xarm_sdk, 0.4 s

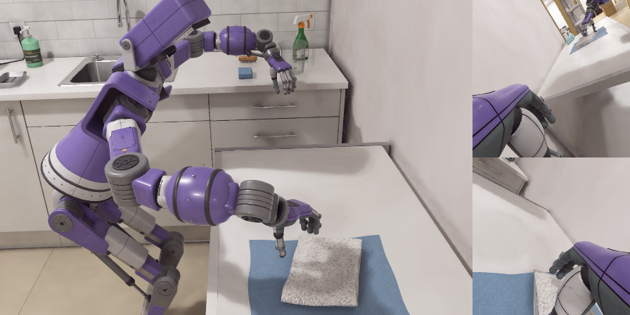R 500 -514 58, 17 12 -98, 68 71 20, 76, tips 15 1 124, 21 93 126, 4 92 126, -13 93 122. L 559 360 113, 12 -23 -97, -46 85 -26, 45, tips 15 -17 125, 21 -77 126, 4 -77 125, -12 -77 121. Camera 375 -1399 712, 0 89 -45, 100 -2 -3
right.set_servo_cartesian([500.0, -514.4, 58.1, 168.4, 2.2, 135.9])
right.set_gripper_position(675)
right.move_thumb(14.6, 1.0, 124.5)
right.move_index(21.1, 92.6, 125.8)
right.move_middle(3.9, 91.8, 125.6)
right.move_ring(-12.5, 92.7, 121.6)
left.set_servo_cartesian([559.5, 360.5, 113.2, -165.1, 0.0, -151.8])
left.set_gripper_position(402)
left.move_thumb(15.2, -16.7, 124.5)
left.move_index(20.8, -77.0, 125.6)
left.move_middle(3.8, -77.2, 125.4)
left.move_ring(-12.3, -77.5, 121.5)

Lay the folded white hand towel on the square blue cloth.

right.set_servo_cartesian([498.6, -514.9, 33.1, 168.1, 1.9, 135.8])
right.set_gripper_position(674)
right.move_index(21.1, 92.7, 125.7)
right.move_middle(3.9, 91.9, 125.6)
right.move_ring(-12.5, 92.4, 121.5)
left.set_servo_cartesian([559.6, 360.5, 113.2, -165.1, 0.0, -151.8])
left.set_gripper_position(404)
left.move_thumb(15.2, -16.3, 124.5)
left.move_index(20.8, -76.3, 125.6)
left.move_middle(3.8, -77.1, 125.4)
left.move_ring(-12.3, -77.3, 121.4)
